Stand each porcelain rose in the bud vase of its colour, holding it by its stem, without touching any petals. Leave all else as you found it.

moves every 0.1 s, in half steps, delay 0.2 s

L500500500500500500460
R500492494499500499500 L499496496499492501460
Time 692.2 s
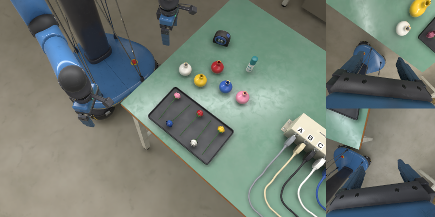C568 R441733337503600496481497402094e399700403 L508745426503600494470495405094e467708496

R501478484494500497500 L500488489496478504460
R503462472490502496500 L500480480493462504500
R504450462486502494500 L499476473491446508460
R504438456484502493500 L496470467490436513460
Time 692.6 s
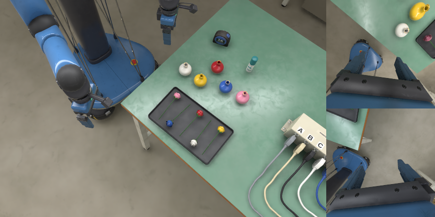C568 R441730335504600493481494402094e399700402 L508743424502600492482493402077e467708495

R504428451483504491500 L497466463490432513460
R504422448482504490500 L499466462490430513470
R504422448482504490500 L499464462490428516500
R504422451483504491500 L497464463490428518500
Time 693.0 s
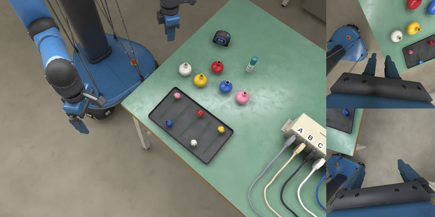C568 R443715324510598481478483404094e401697397 L507737417499599485532486406020e470707491

R503422452482502493500 L499464465490428518500
R503420452482502493500 L499464465491428520500
R503420452483504491500 L497462463490428521500
R502420453486506491500 L497462463491428523500
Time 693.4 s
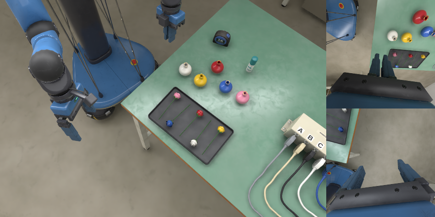C568 R444698313516593467475472407094e404692389 L507729408497597476578488439011e473706486

R503420455484504493500 L499462465493430524500
R503418455484504493500 L500464463493430524500
R502418456484504490500 L499462462491430525500
R502418456484504490500 L497460463491430528500
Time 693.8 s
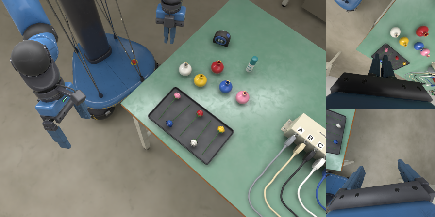C568 R444680302520588456470463412094e407685380 L507720400496595468600501490011e476705480

R502416456484504493500 L497462466493430530500
R502416456484504493500 L499460465493430530500
R502418456486504491500 L499460462493432530500
R500424460486504491500 L499460462491432531500
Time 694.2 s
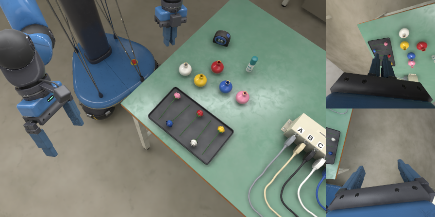C568 R445661292524580446464455418094e409676372 L506712392495592460588523542011e478703475

R500432463487504493500 L499462465493432533500
R500446472489502494500 L499460465493434535500
R500460480490500496500 L499460465493434535500
R500476489494500497500 L499460465491434537500
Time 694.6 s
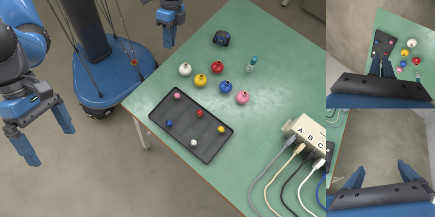C568 R445645283527573437459450424094e410667365 L506703383496588453547543577011e480700469

L499460465491436537500
R500498500 L499460465491436537500
L499460465490436538500
L497462466491440537500
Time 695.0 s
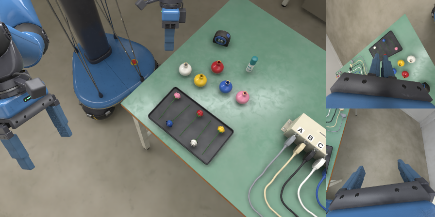C568 R445641281528571435458448426094e410664363 L506694375497584446491554584011e482697463

L499468470491448534500
L499474476493460527500
L500482483494470520500
L501488490496482510500
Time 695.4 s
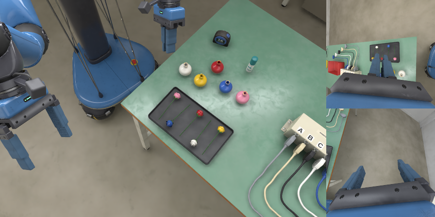C568 R445641281528571435458448426094e410664363 L506687368500580440444550566011e483694457

L500494497499494504500
hold
hold
hold
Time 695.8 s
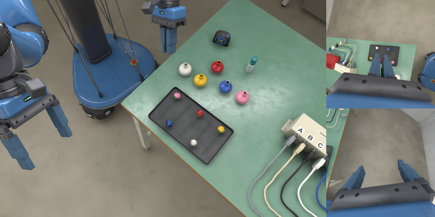C568 R445641281528571435458448426094e410664363 L506684366501579438433546558011e483693455

L496490499
L493482496499500499500
L493480496
L494482497
hold
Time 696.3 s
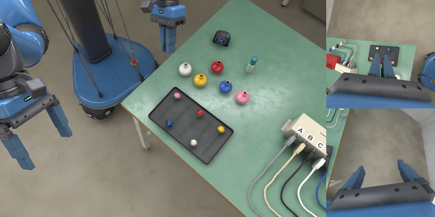C568 R445641281528571435458448426094e410664363 L505682366501579438433547558011e483693454

hold
hold
R501500501
R500506500e500506500 L499506501e500506500
R499514501e500516500 L499514501e500516500
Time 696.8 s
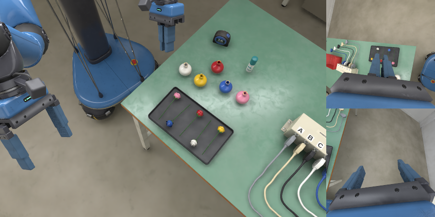C568 R445641281528571435458448426094e410664363 L504680365501578438433547558011e483692453

R499522501e500524500 L500522500e501524499
R500528500e501530499 L500528500e501530499
R501536499e501536499 L500534500e501536499
R500542500e500542500 L500542500e500540500
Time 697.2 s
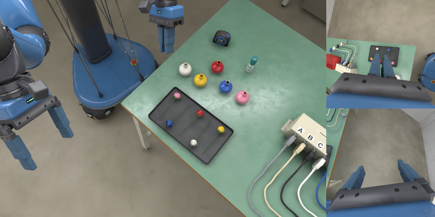C568 R445644282528571435458448426094e410667363 L504683365501578438433547558011e483695453

R500548500e500546503 L500548500e499544504
R499550501e499548504 L500550500e497544506
R499544501e500544503 L499544501e500542503
R500540500e500540500 L499542501e499540501
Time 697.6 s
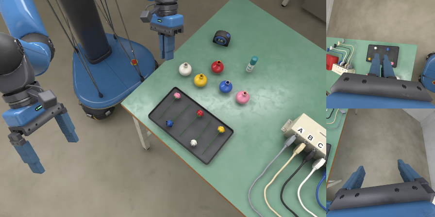C568 R445654281528571435458448426094e410677363 L504693365501578438433547558011e483704453

R500538500e500538500 L500538500e500538500
R500538500e500538500 L500536500e501538499
R500538500e500540500 L500538500e500540500
R499538501e500540500 L500538500e500540500
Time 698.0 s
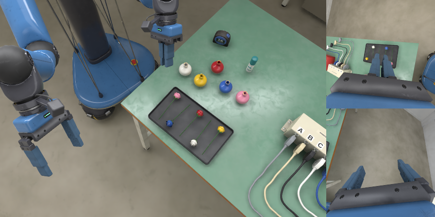C568 R445664281528571435458448426094e410686363 L504703365501579438433547558011e483713454

R499536501e501538499 L500536500e501538499
R500538500e500540500 L499538501e500540500
R501538501e500540500 L499538501e500540500
R501542501e501540501 L500540500e500540500
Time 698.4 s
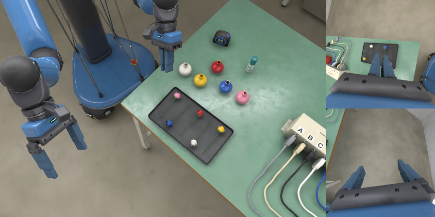C568 R445672281528571435458448426094e410695363 L504712365501578438433547558011e483722454

R500540500e500540500 L500540500e500540500
R499538501e500538500 L501538501e501540499
R499538501e500540500 L501540501e500540500
R500538500e500540500 L500538500e500540500
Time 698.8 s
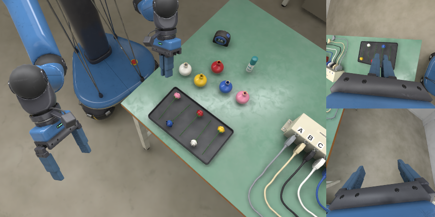C568 R445682281528571435458448426094e410704363 L504721365501578438433547558011e483731454

R500536500e501538499 L499536501e500538497
R500538500e500540500 L499538501e500540500
R499542501e500542500 L500542500e499540501
R499538501e500540500 L500538500e500540500
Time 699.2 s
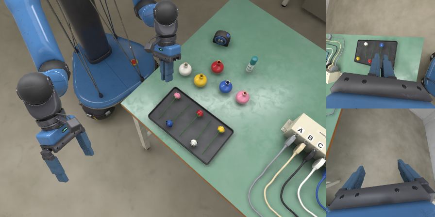C568 R445690281528571435458448426094e410713363 L504730365501578438433547558011e483740454

R500538500e501538499 L500538500e501538499
R500538500e500538500 L500538500e500538500
R500538500e500538500 L500538500e500538500
R500538500e500538500 L499538501e500538500
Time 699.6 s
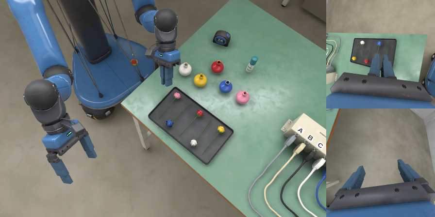C568 R445699281528571435458448426094e410722363 L504739365501578438433547558011e483749454

R499538501e500540500 L499538501e500540500
R499540501e500540500 L500540500e500540500
R500538500e500540500 L500538500e500540500
R500538500e501538499 L500536500e501538499
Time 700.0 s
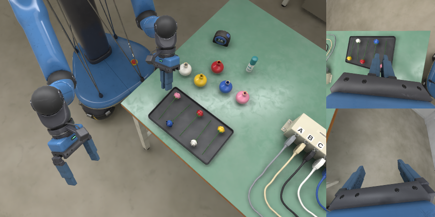C568 R445708281528571435458448426094e410731363 L504747365501578438433547558011e483758454

R501536501e501538499 L500536500e501538499
R501530501e503534497 L500532500e501536496
R500524500e501528496 L501524501e503532494
R499516501e500520497 L500516503e501522496
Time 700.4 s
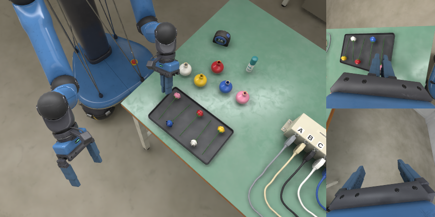C568 R445717281528571435458448426094e410740363 L504756365501578438433547558011e483767454

R499508501 L499508501
hold
hold
hold
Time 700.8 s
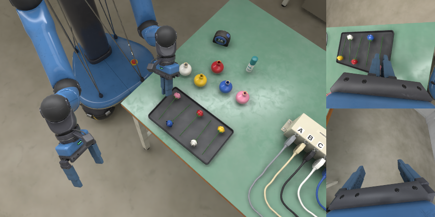C568 R445721281528571435458448426094e410744362 L504760365501578438433547558011e483772453

L500502500
hold
L501506499
L504516493
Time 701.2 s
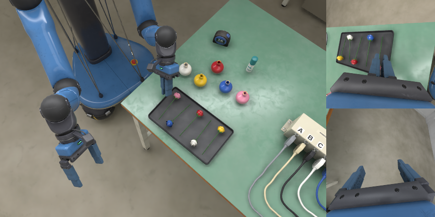C568 R445721281528571435458448426094e410744363 L504760365501578438433547558011e483772453

L507524487
L509528486
L510530487
L509526489500502500500
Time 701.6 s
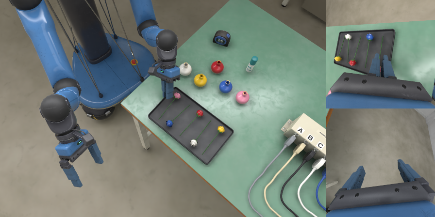C568 R445721281528571435458448426094e410744363 L505764363501579438433547558011e483772454

L507522490
L504518493
L503512494
L503508497
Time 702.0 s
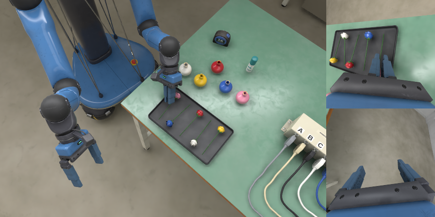C568 R445721281528571435458448426094e410744363 L507770361501579438434547559011e483773455

L501504499
hold
hold
L500500500500500500489
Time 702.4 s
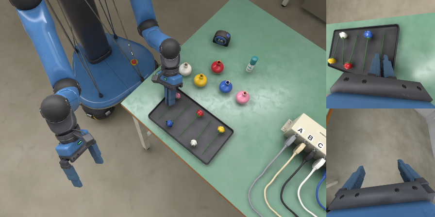C568 R445721281528571435458448426094e410744363 L508771360501579438434547559011e483773455

hold
hold
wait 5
L499488501
L497476503501502496500
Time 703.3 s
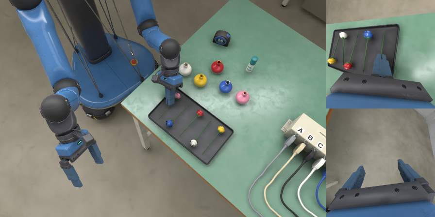C568 R445721281528571435458448426094e410744363 L508771360501579438434547559002e483773455

L506466506504510484500
L521458510507518473500
L547454516509522463500
L572454519511524455500
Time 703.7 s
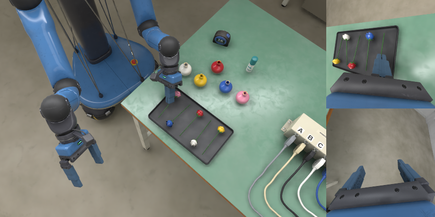C568 R445721281528571435458448426094e410744363 L508767360503579439439549562002e484771453

L586458519513524453500
L593460517513524453500
L596462514516524453500
L598466513517522455500
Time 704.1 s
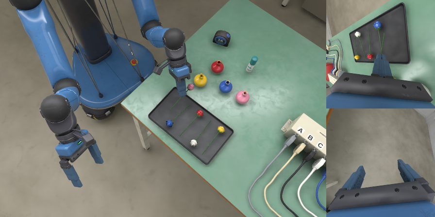C568 R445721281528571435458448426094e410744363 L522757364518581444469559575002e489766448

L599466512519522456500
L598466510520522458500
L598464510521522459500
L596464509524520459500
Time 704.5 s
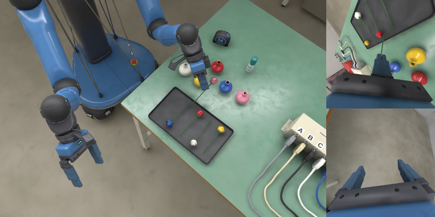C568 R445721281528571435458448426094e410744363 L544749367536579450503553585002e496761445

L596464509527520459500
L595464507528520460500
L583468502528520463500
L568476500524516468500
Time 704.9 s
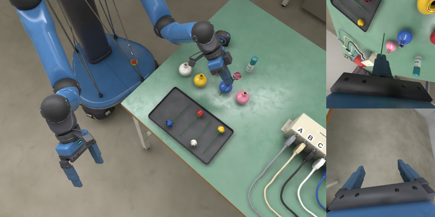C568 R445721281528571435458448426094e410744363 L567741369552574457531530590002e504754442

L547490499518510476500
L527500499511506483500
L510502499506504492500
hold
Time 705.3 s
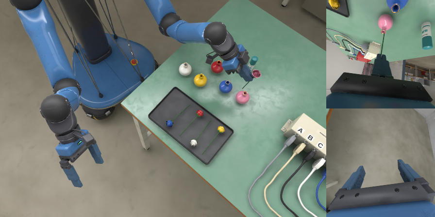C568 R445721281528571435458448426094e410744363 L582737370564568464546504589002e508748440

L500498500499500499500
hold
hold
L497502492497500497500
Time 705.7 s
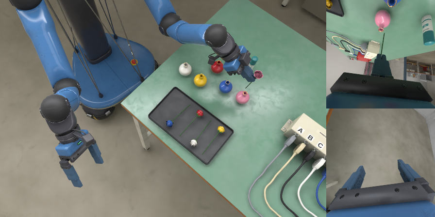C568 R445721281528571435458448426094e410744363 L584737370566566464548500588002e508749441

L496506482497500494500
L496510484499498496500
L496512493
L499516499499500499500
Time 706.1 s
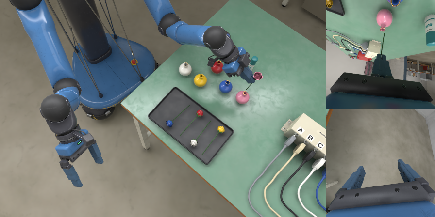C568 R445721281528571435458448426094e410744363 L583738368568564463548500588002e507749440

L500520500
L500524500
L500530500501500504500
L500534500506500509500
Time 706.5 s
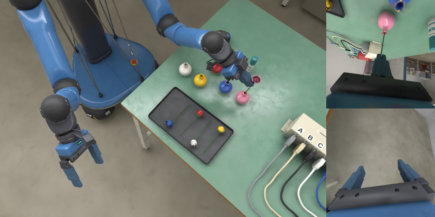C568 R445721281528571435458448426094e410744363 L583741366569563463547500588002e506751441

L503536500507500513500
L501534499507500516500
L501530499508500517500
L501520501508502514500
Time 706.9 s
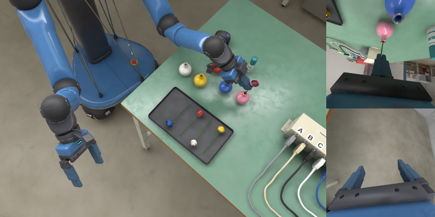C568 R445721281528571435458448426094e410744363 L583749366565568465547500588002e506752442

L500512500506502509500
L500506500503500506500
hold
hold
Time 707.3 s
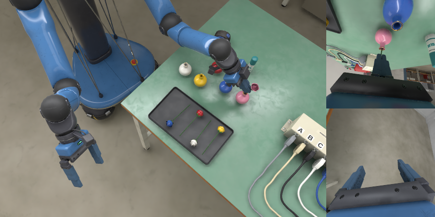C568 R445721281528571435458448426094e410744363 L584754366557576469548500588002e509748441

hold
L499500501500500500516
hold
hold
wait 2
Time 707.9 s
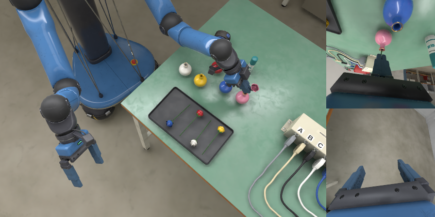C568 R445721281528571435458448426094e410744363 L584755366556577469548500588002e509748440

L500498500
hold
hold
hold
L491498506499500499495
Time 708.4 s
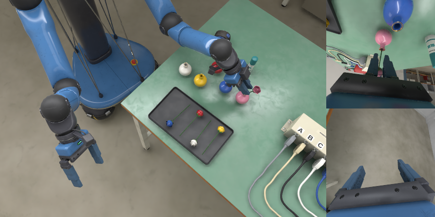C568 R445721281528571435458448426094e410744363 L584754366556577469548500588018e509748440

L480496511501500499500
L465490515508506497500
L450488518516514493500
L434492507531526489500
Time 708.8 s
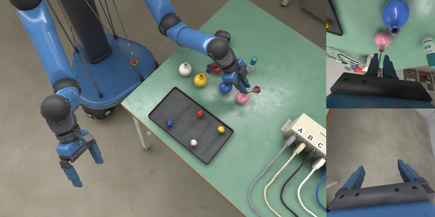C568 R445721281528571435458448426094e410744363 L581754368557577470548499588018e508749441

L421498491545538489500
L414506476550542490500
L412512469548542492500
L412514466550542493500
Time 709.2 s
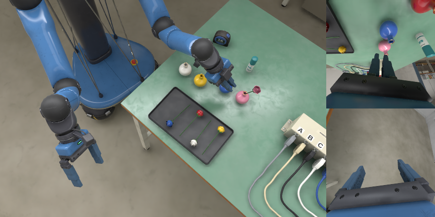C568 R445721281528571435458448426094e410744363 L565753368556579477566473570013e501752439

L412512466548542495500
L411510464545544494500
L411512467545544494500
L410510469545542494500
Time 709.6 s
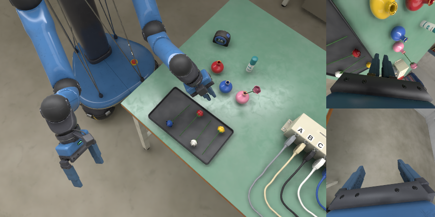C568 R445721281528571435458448426094e410744363 L545756360555583489581450531013e491749431

L410510471545542494500
L410508474545544494500
L412508477544546496500
L427506480541540499500
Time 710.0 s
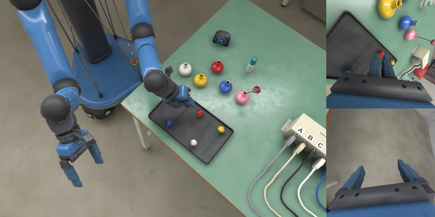C568 R445721281528571435458448426094e410744363 L525758353557582500581444483013e480744425

L445508487537532500500
L469508491528522503500
L490506496518514504500
L499502499508506503500
